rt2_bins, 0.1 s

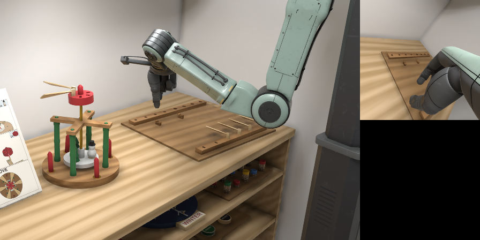R 518 80 204, 9 -14 -99, 62 -77 17, 16, tips 20 32 148, 20 81 150, 8 52 90, -13 48 79. Base. Camera -594 1101 726, 66 -66 -36, -69 -72 7

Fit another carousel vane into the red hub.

0 123 107 118 127 129 118 219 128 128 128 128 128 128 128 128 128 128 128 128 128 128 128
